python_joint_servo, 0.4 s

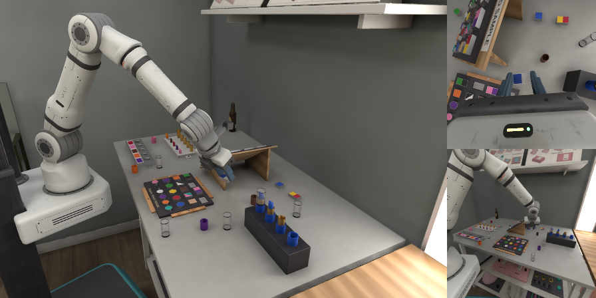R joints 63 26 108 43 41 -96, 403 -444 103, 50 1 -86, 2 -100 0, 37. Torso joints 438. Base. Camera -196 -1058 567, 63 66 -40, 72 -69 1
arm.servo_j([1.094, 0.449, 1.877, 0.759, 0.720, -1.679])
arm.gripper.move(0.037)
torso.move(0.438)
base.move(0.000, 0.000, 0.000)

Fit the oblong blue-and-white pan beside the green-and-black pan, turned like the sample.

arm.servo_j([1.044, 0.286, 2.203, 0.961, 0.487, -1.695])
arm.gripper.move(0.034)
base.move(0.000, 0.000, -0.001)
